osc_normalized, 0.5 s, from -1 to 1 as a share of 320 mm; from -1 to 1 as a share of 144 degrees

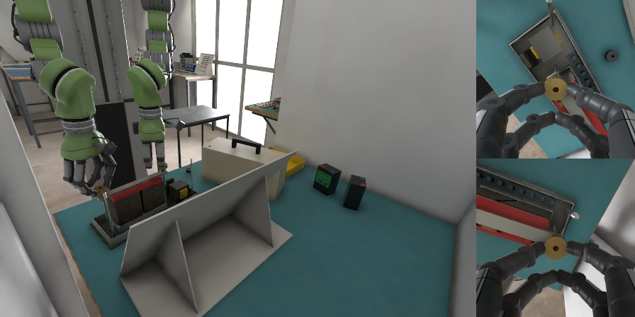R 478 -240 148, 0 0 -100, 41 -91 0, 20, tips 19 -17 146, 18 19 145, -18 6 142, -18 -4 141. L 474 -70 149, 0 0 -100, 86 -51 0, 21, tips 19 18 146, 18 -19 146, -18 -5 142, -18 5 142. Base. Camera 1060 -357 494, -59 67 -45, 72 69 7

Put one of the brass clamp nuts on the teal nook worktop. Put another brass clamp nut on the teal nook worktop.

[0.218, -0.050, 0.143, 0.000, -0.001, -0.239, 0.92, 0.000, -0.003, 0.003, 0.000, 0.000, 0.000, 0.000, 0.003, 0.000, 0.000, -0.003, 0.000, 0.139, 0.246, 0.125, -0.001, -0.001, -0.047, 0.92, -0.003, 0.009, 0.007, 0.000, -0.016, 0.009, 0.000, -0.013, 0.007, 0.000, 0.013, 0.007, 0.000, 0.000, 0.000]
